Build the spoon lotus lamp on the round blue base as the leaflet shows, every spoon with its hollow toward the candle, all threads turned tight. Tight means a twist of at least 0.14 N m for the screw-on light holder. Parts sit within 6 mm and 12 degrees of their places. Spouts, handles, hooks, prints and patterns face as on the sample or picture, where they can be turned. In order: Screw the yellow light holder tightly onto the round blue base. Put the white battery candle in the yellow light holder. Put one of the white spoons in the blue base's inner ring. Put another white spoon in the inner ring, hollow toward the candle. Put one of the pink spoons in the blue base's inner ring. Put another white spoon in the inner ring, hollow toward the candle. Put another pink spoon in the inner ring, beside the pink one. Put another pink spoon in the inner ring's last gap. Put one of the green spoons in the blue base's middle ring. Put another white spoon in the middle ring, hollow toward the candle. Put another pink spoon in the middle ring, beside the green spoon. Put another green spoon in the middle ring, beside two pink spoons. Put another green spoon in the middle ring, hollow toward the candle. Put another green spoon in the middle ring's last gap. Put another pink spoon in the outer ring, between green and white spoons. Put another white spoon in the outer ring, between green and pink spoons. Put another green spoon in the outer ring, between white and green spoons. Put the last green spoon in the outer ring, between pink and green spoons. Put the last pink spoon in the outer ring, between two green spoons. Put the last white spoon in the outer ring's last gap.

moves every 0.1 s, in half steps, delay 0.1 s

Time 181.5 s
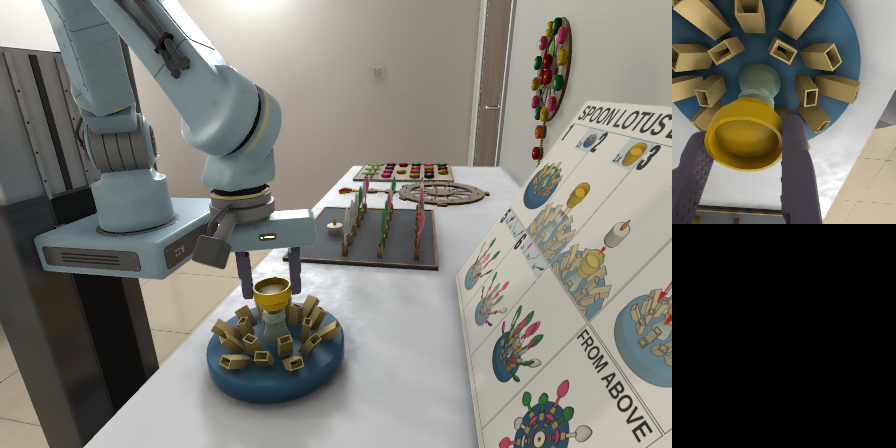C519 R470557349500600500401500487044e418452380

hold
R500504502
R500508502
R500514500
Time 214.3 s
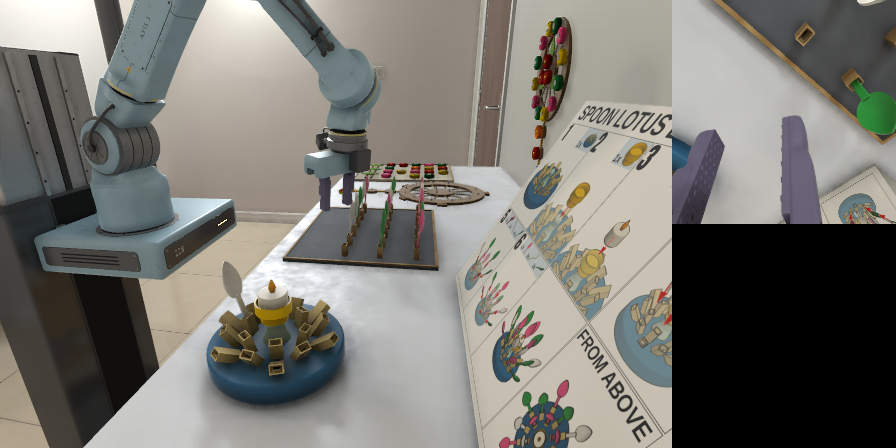C519 R500549415492599507569500572040e445443423

R516498596498418496500
R520502595498442496500
R520506583500468498500
R513514552
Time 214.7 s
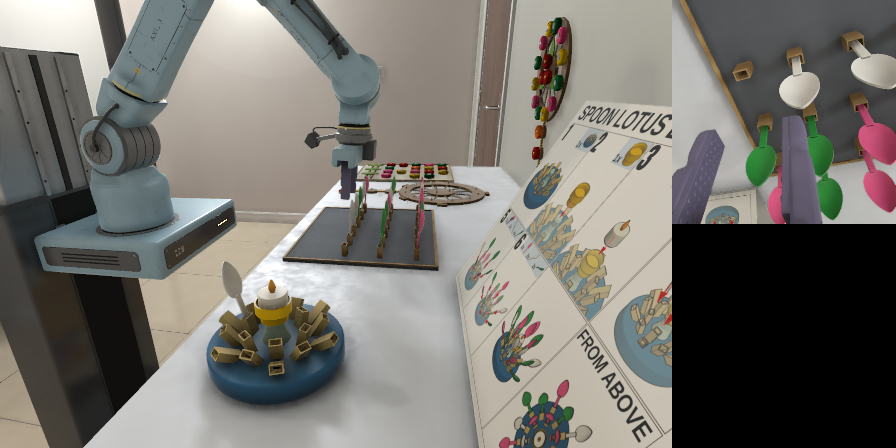C519 R504549437493600501522500597040e448443432

R507516528500498500500
R502510510
hold
hold
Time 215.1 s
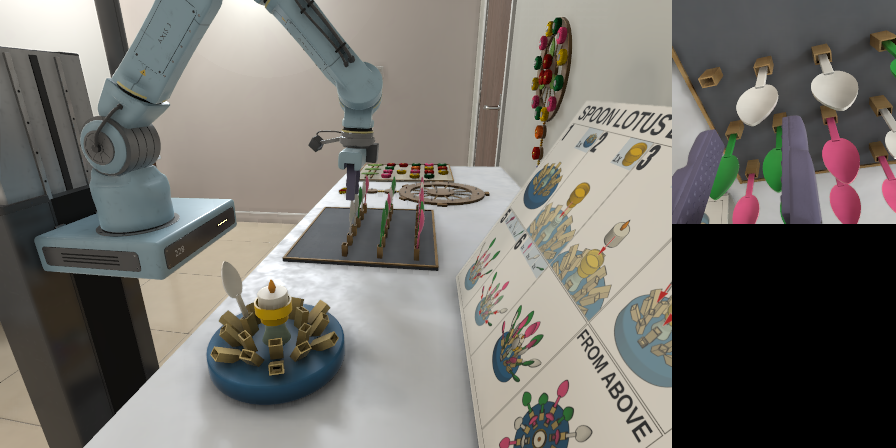C519 R505551441493600501521500598040e450444434

hold
R500512500
R498526500502500500500
R496550502
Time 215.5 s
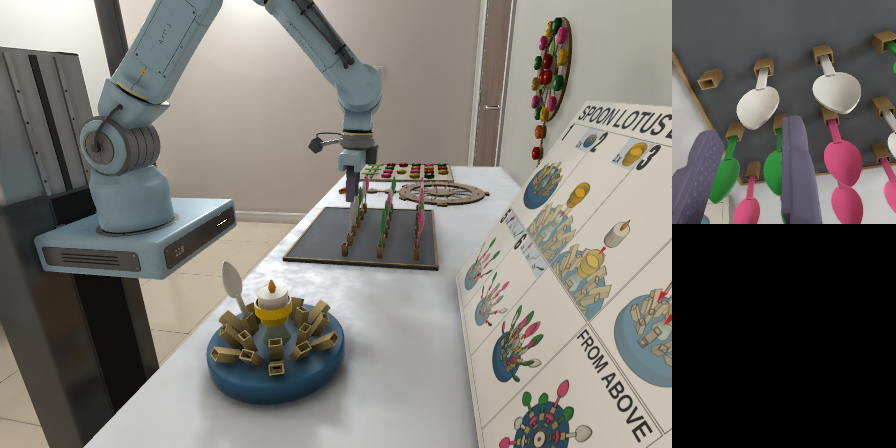C519 R505553440493600501521500598040e450444434

R496566502
R496560500
R496536496500500500491
R496514494
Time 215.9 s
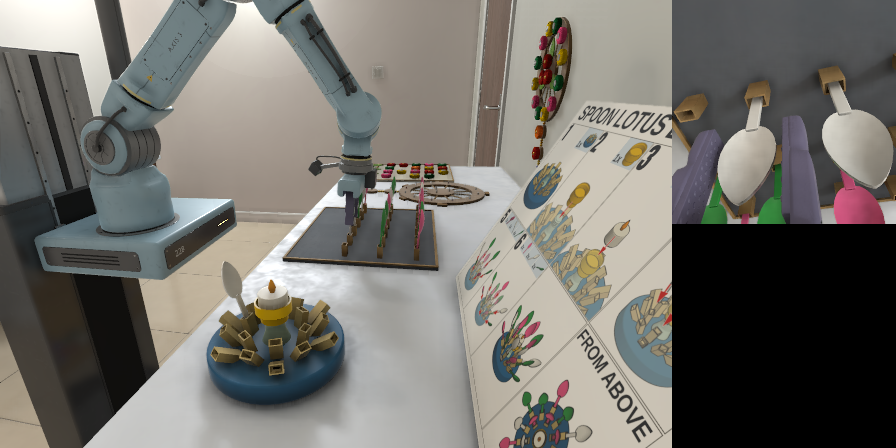C519 R504565441492600502521499598040e456450433

hold
hold
hold
R500486498
R502466496
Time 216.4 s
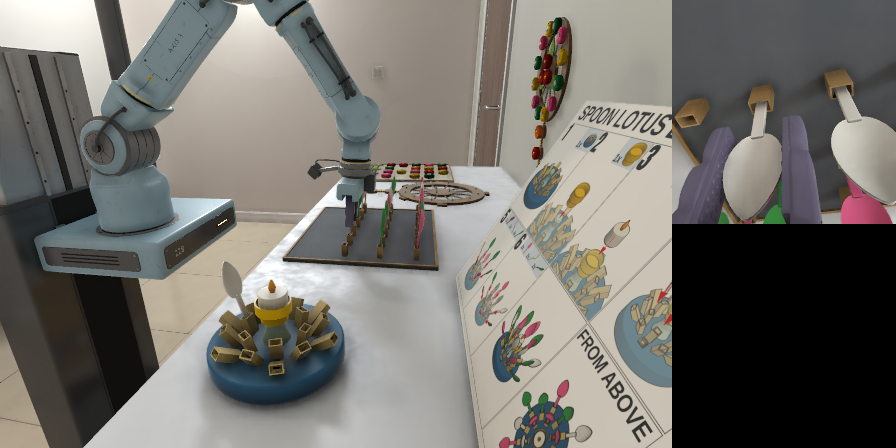C519 R503566440492600502521499598031e457450433

R500444490
R495434476500504500500
R481436446500518502500
R470446415500534502500
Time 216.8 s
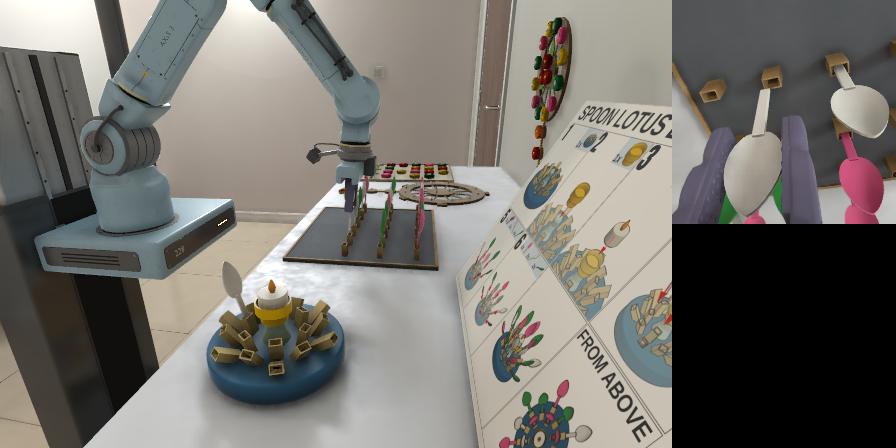C519 R503555437493600502522499597031e451445432

R463456397502554504500e453474457
R463464393504570506500
R463468391504580506500
R463470395504580504500
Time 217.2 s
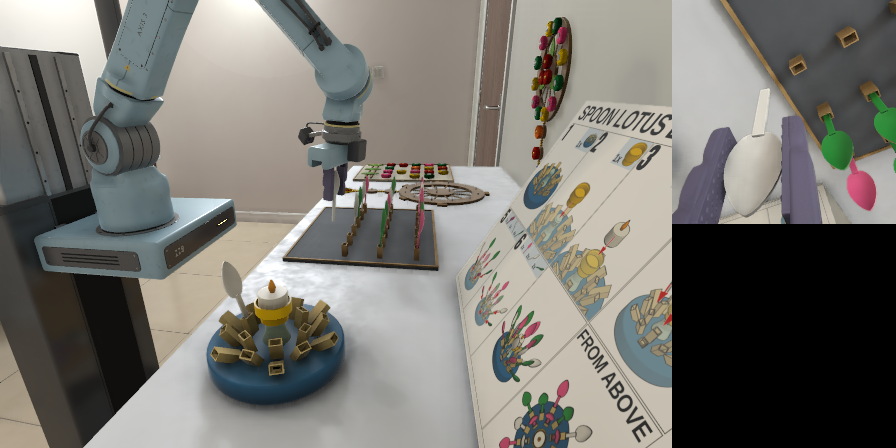C519 R496545417492599507557499582031e441439424

R459470395504580502500
R457474393506580502500
R455476393506580502500
R455480393506578502500
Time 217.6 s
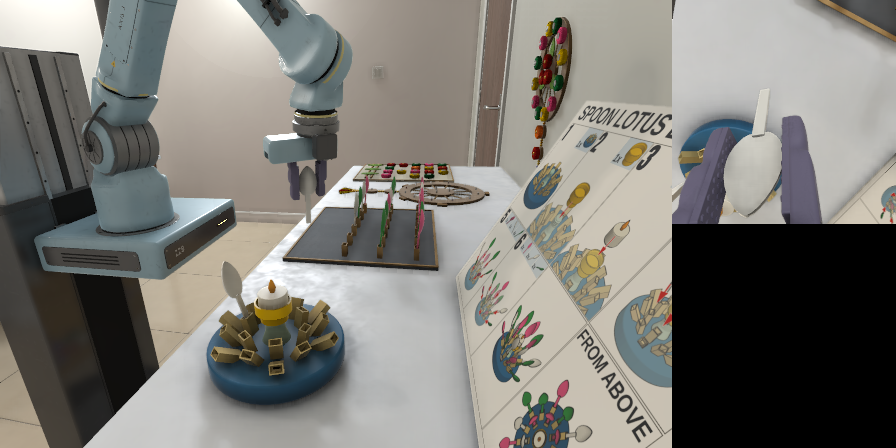C519 R487539394496599514594499534031e434437417

R455486393506578500500
R453494391506580498500
R455506389506580498500
R457518391506578498500
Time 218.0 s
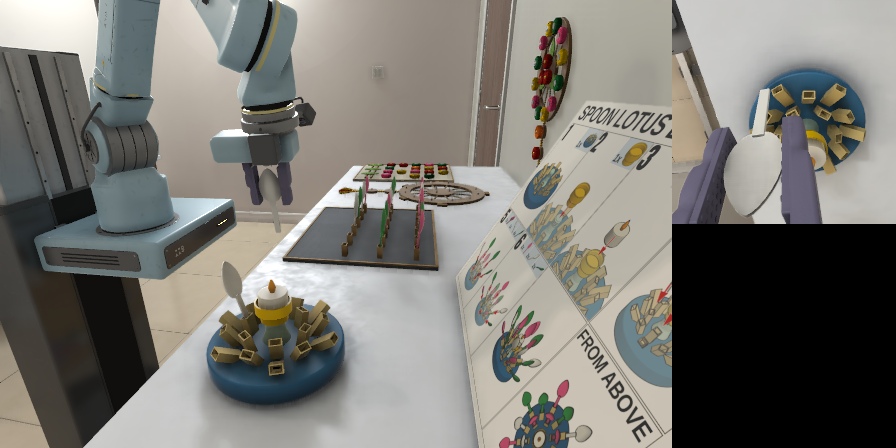C519 R477535371506598519597499476031e429438409

R465540393504574498500
R473556399502564496500
R482562418500542498500e508546436
R490558434500520498500e507544442
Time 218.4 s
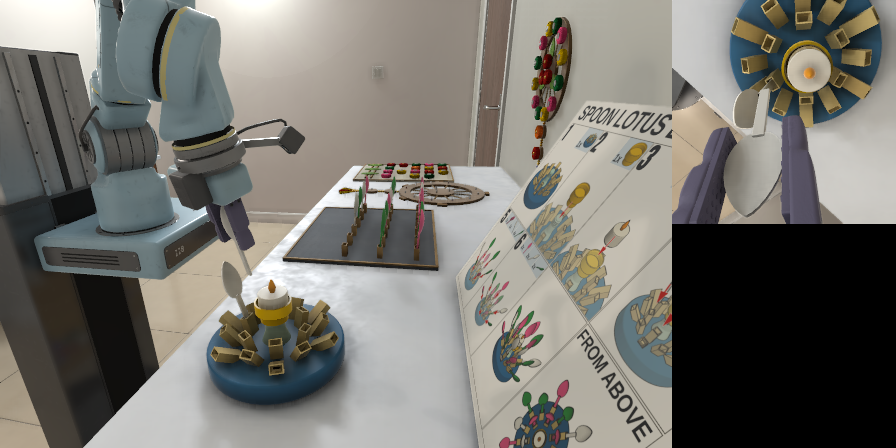C519 R469543348518597516570499429031e430445397

R497544458
R501530480500502500500
R502514494
R502504498
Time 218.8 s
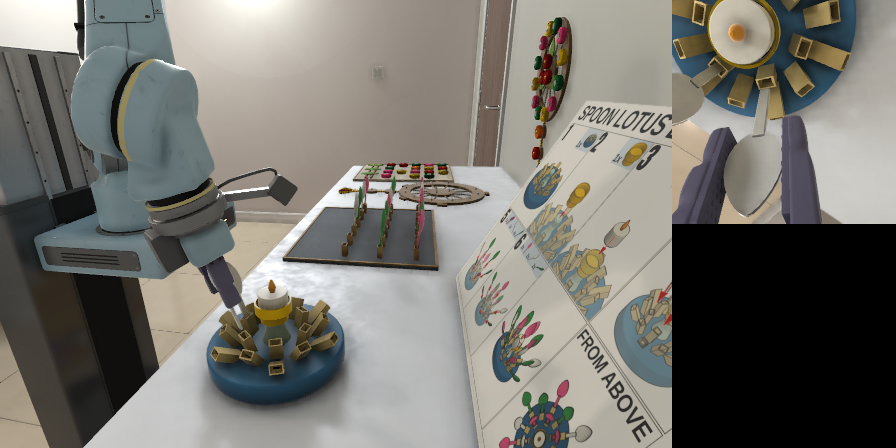C519 R468553338520597515563499422031e432452388

hold
R500500502
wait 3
R502502502
R502506504
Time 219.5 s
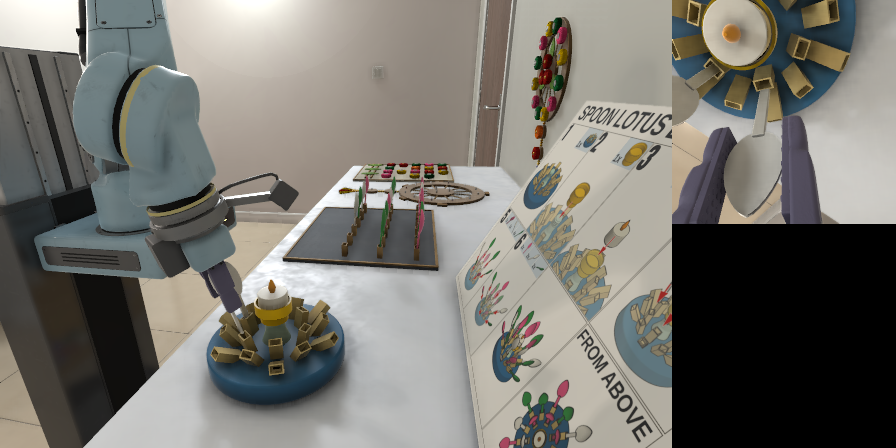C519 R468553338520597514563499422031e432453388

R504516506
R504522506
R504526504
R504524504
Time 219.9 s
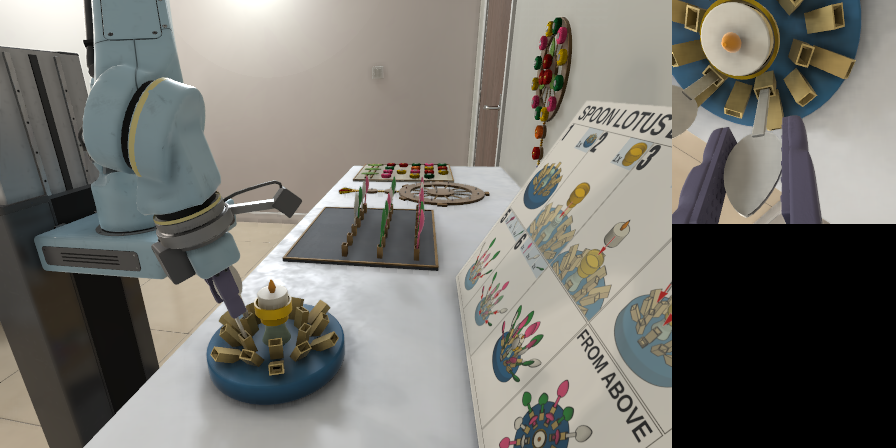C519 R469557339520597514563499422031e433454387

R504518502
R502510502
hold
hold
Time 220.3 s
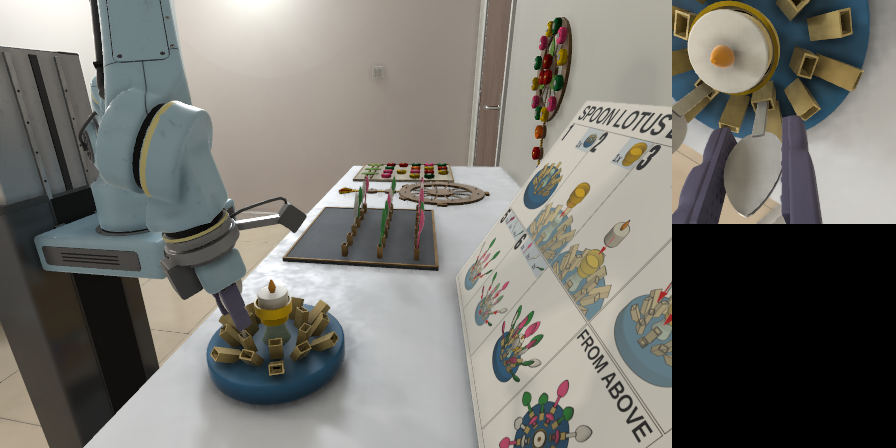C519 R469560339520597514563499422031e434456386

R500500500
hold
R500500500500500500509
hold
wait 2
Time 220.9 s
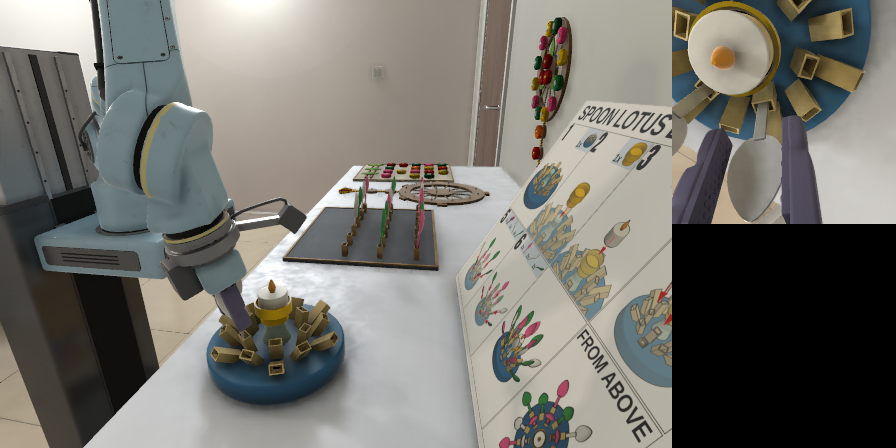C519 R469560339520597514563499422040e434456386

R500498498
R502486496
R504470496500498500500
R520456516500494500500
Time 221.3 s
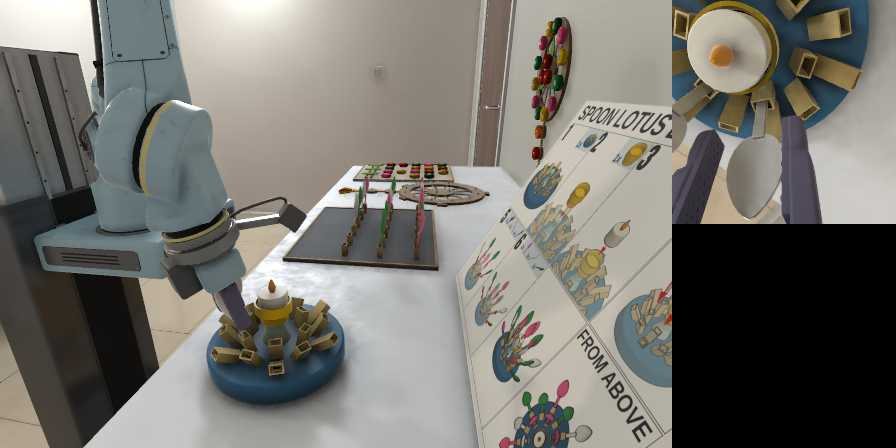C519 R469559339520597514563499422040e434455386

R537452543498488500500
R556458571498468502500
R572468588498446504500
R578482592496428504500
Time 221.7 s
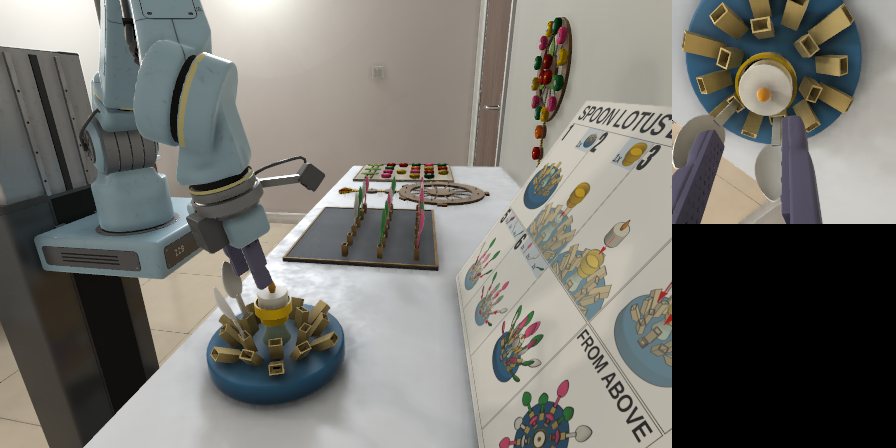C519 R477550347518597516572498430040e435450394

R576490590494420504500
R574494588494416502500
R574498590494414502500
R572502590494414500500
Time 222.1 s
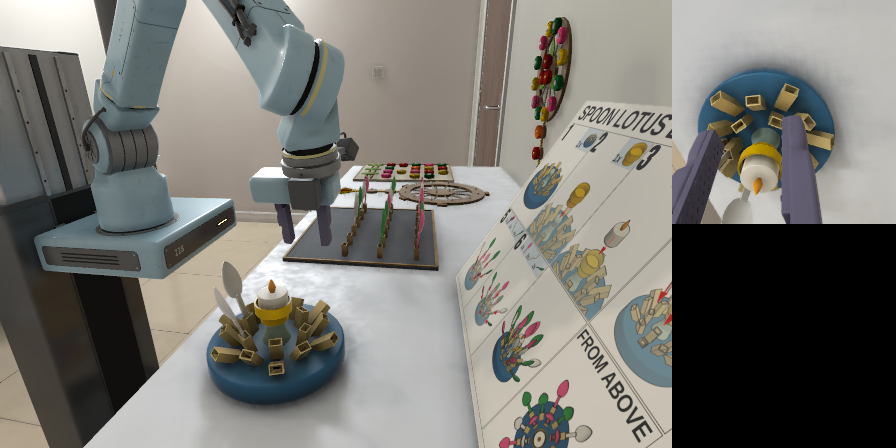C519 R495547369503598518599499490040e445450405

R570504588494416500500
R570504590494414498500
R570504588494412496500
R568504588494412496500
